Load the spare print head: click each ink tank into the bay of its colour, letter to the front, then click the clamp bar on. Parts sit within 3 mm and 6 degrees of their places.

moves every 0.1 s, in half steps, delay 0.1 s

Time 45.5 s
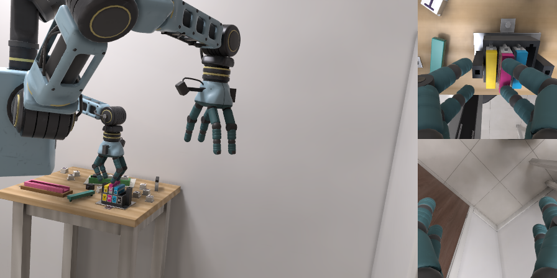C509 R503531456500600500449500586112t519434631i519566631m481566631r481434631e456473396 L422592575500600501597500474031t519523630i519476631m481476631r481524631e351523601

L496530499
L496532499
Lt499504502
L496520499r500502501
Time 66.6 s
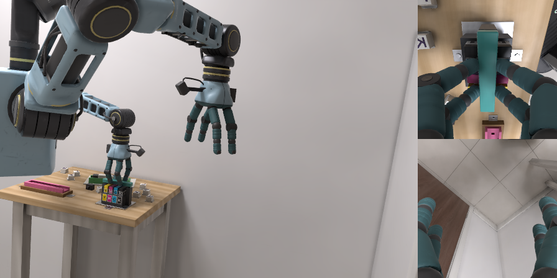C509 R503531456500600500449500586112t519434631i519566631m481566631r481434631e456473396 L430592573500600500473500404017t518516630i519483630m481484631r481517631e360523602

L498480501t500505500i500495500m500495500r500505500
L500474506t500511500i500489500m500488500r500511500
L505476519m500490500
L507482531t500506501i500493501m500493500r500507500
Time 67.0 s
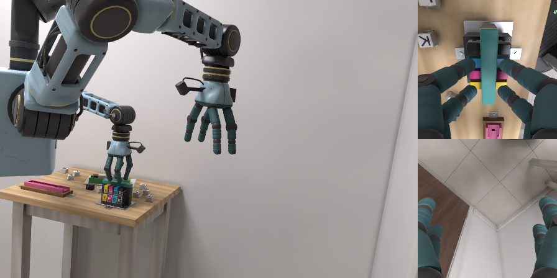C509 R503531456500600500449500586112t519434631i519566631m481566631r481434631e456473396 L430589574500600500473500404034t518526630i519475630m481475631r481525631e359522602

L508492535
L507500531
L505508519
L501514508
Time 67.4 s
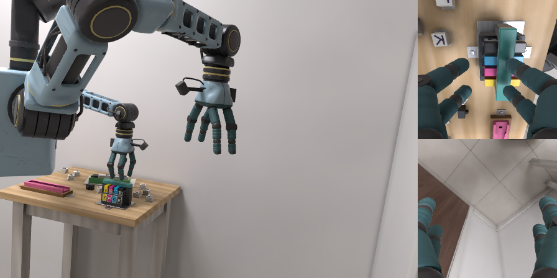C509 R503531456500600500449500586112t519434631i519566631m481566631r481434631e456473396 L431588579500600500474500404039t518527631i519472631m481472631r481528631e359522602

L500520500
L497524499
L497524499
L497526499
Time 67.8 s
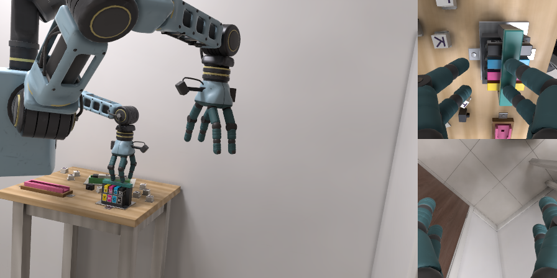C509 R503531456500600500449500586112t519434631i519566631m481566631r481434631e456473396 L432591579500600500473500404038t518526631i519472631m481472631r481527630e359523602

L498526501
Lt500503501
Lr500502502
Lr500503502
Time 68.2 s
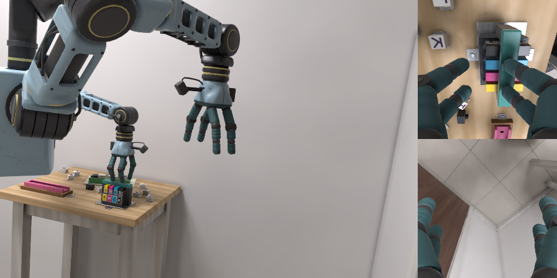C509 R503531456500600500449500586112t519434631i519566631m481566631r481434631e456473396 L431591579500600498473499404037t518525630i519472631m481472631r481526630e359523602

Lt500504502
Lt501505502r500503503
L499516503t501512502i500495500m500494500r500510503
L499502503t501513502r500512503
L498486501t501514501m500495500r500512502
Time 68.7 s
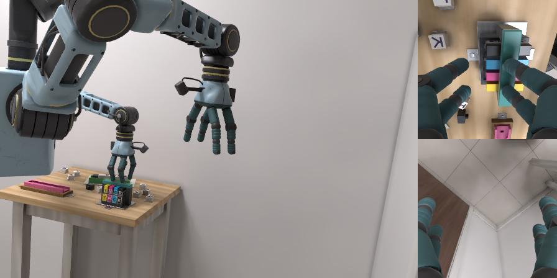C509 R503531456500600500449500586112t519434631i519566631m481566631r481434631e456473396 L432591579500600498473498404043t519529631i519469631m481469631r481528631e359523602

L497468499t500512501r500512502
L499436496t500505500r500510501
L499402496t499496500r500500499
L502378495t500494499r500495498e506462498
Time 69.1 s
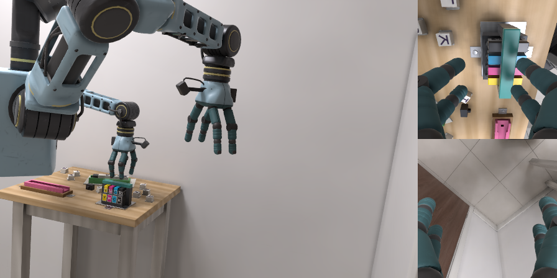C509 R503531456500600500449500586112t519434631i519566631m481566631r481434631e456473396 L432582579500600500473500404056t519539632i519467631m481467631r481539633e358521602

L511366496t500494499e518458498
L517376494e525458498
L519400493
L512434493
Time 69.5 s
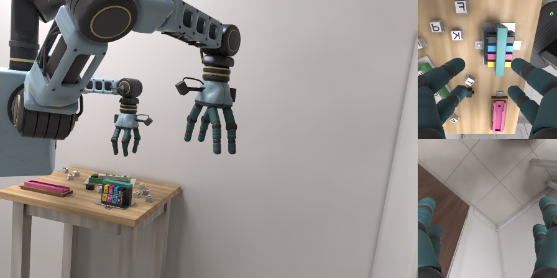C509 R503531456500600500449500586112t519434631i519566631m481566631r481434631e456473396 L434562579500600500474501404050t519533631i519467631m481467631r481534631e361514601

L507464495
hold
hold
hold
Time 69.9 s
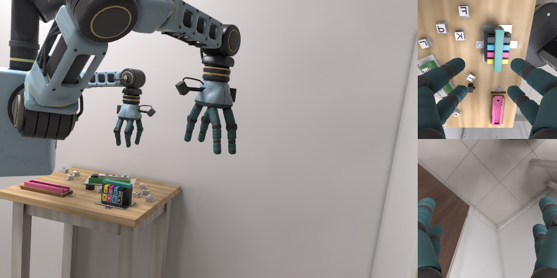C509 R503531456500600500449500586112t519434631i519566631m481566631r481434631e456473396 L435558578500600500473500404050t519533631i519467631m481467631r481533631e363513601

hold
hold
hold
L497502499
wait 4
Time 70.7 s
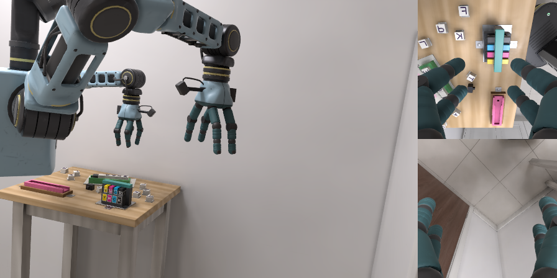C509 R503531456500600500449500586112t519434631i519566631m481566631r481434631e456473396 L435558578500600500473500404050t519533631i519467631m481467631r481533631e363513601

hold
hold
hold
hold
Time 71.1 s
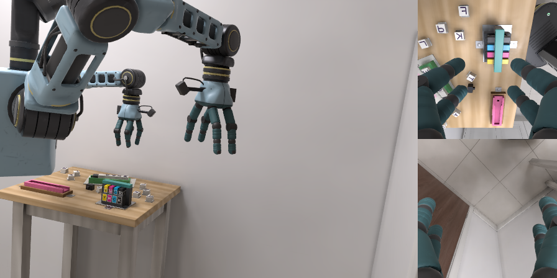C509 R503531456500600500449500586112t519434631i519566631m481566631r481434631e456473396 L435558578500600500473500404050t519533631i519467631m481467631r481533631e363513601

hold
hold
hold
hold
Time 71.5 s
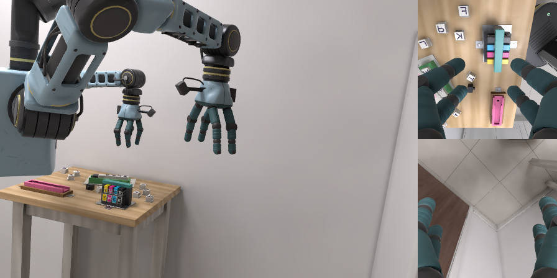C509 R503531456500600500449500586112t519434631i519566631m481566631r481434631e456473396 L435558578500600500473500404050t519533631i519467631m481467631r481533631e363513601

done
